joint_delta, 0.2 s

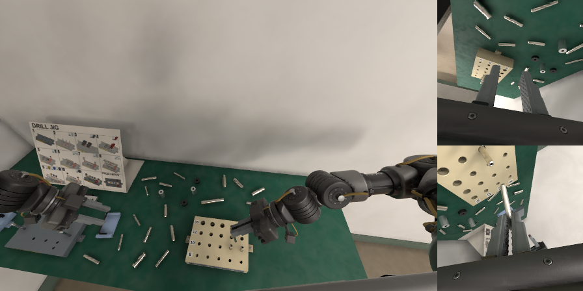R joints 62 50 -101 137 -25 -14 80, 285 -71 174, -7 80 -59, -93 17 34, 7. L joints 87 80 -103 127 -53 15 -133, 350 329 209, 0 -58 -82, 100 0 0, 30. Torso joints 849. Base. Camera 130 -7 725, 68 -5 -73, -8 -100 0

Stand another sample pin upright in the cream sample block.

R324544499484676528123493 L501500500499499501500500 B500500500
